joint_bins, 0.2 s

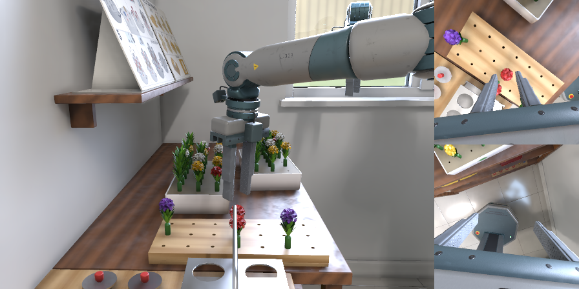R joints 107 28 -82 128 -69 93 -78, 412 -78 301, 0 0 -100, 0 -100 0, 128. L joints 107 80 -113 96 92 -78 -2, 526 596 130, 8 -2 -100, -30 -95 0, 41. Torso joints 658. Base. Camera 201 1231 401, 49 -84 -23, -86 -50 -1

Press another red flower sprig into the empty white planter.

128 128 128 128 128 128 128 255 117 127 126 126 125 141 128 81 128 128 128 128
